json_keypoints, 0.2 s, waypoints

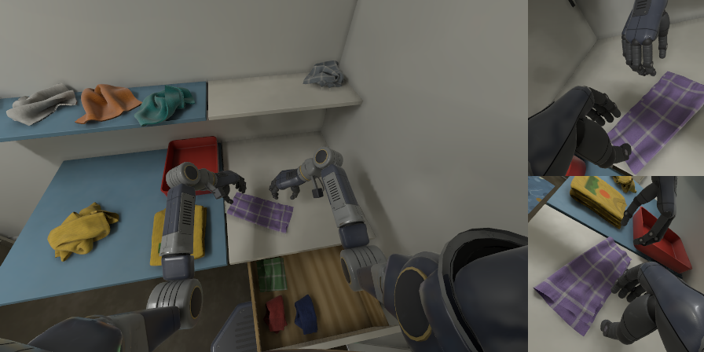R 500 -164 837, 0 1 -100, 28 96 1, 44, tips 15 17 124, 21 76 125, 4 76 125, -13 76 122, -27 79 109. L 521 15 862, -12 -16 -98, -66 75 -5, 43, tips 15 -18 124, 21 -76 125, 4 -76 126, -13 -77 121, -28 -79 109. Base. Head -10 52. Camera 112 -18 1491, 60 -10 -79, -17 -98 0
{"right": {"points": [500.0, -165.1, 957.0, 491.3, -195.0, 836.8, 509.1, -133.6, 837.2], "thumb": [14.8, 17.3, 124.3], "index": [21.0, 75.9, 125.2], "middle": [4.0, 76.3, 125.3], "ring": [-12.8, 76.2, 121.5], "little": [-27.5, 78.7, 109.2]}, "left": {"points": [534.6, 34.3, 979.4, 499.7, 38.3, 860.4, 541.7, -9.0, 863.4], "thumb": [14.9, -17.6, 124.3], "index": [20.7, -76.1, 125.5], "middle": [3.8, -75.9, 125.6], "ring": [-12.9, -76.9, 121.4], "little": [-27.8, -78.8, 109.0]}, "base": [0.0, 0.0, 0.000], "head": [-0.174, 0.906]}

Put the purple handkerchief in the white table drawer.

{"right": {"points": [504.3, -160.6, 957.5, 495.0, -190.3, 837.3, 513.9, -129.1, 837.8], "thumb": [14.6, 17.0, 124.3], "index": [21.1, 76.1, 125.5], "ring": [-12.8, 76.3, 121.5], "little": [-27.4, 79.0, 109.1]}, "left": {"points": [523.9, 31.5, 978.6, 493.8, 39.7, 858.4, 530.2, -12.3, 862.6], "thumb": [14.9, -17.2, 124.4], "index": [20.7, -76.2, 125.5], "middle": [3.8, -75.8, 125.6], "ring": [-12.9, -76.7, 121.3], "little": [-27.7, -78.3, 109.0]}, "base": [-0.1, 0.0, 0.000]}
